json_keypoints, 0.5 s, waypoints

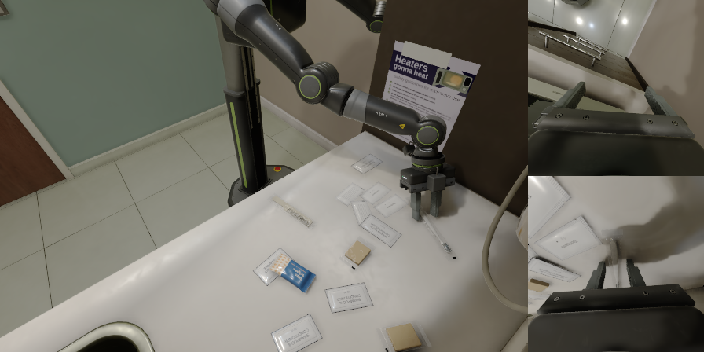R 749 -310 15, 31 -30 -90, 70 72 0, 38. L 606 430 90, 0 0 -100, 0 100 0, 110. Camera 724 -884 616, -47 54 -70, 80 59 -8
{"right": {"points": [712.6, -274.9, 123.7, 729.4, -331.2, 15.1, 769.5, -289.7, 15.1]}, "left": {"points": [606.3, 430.0, 210.4, 606.2, 495.0, 90.4, 606.1, 365.0, 90.4]}}

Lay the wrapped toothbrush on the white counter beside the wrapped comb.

{"right": {"points": [712.0, -276.3, 121.5, 731.1, -329.5, 12.6, 766.4, -293.0, 12.9]}, "left": {"points": [607.1, 429.3, 210.1, 607.0, 494.4, 90.1, 606.9, 364.4, 90.0]}}
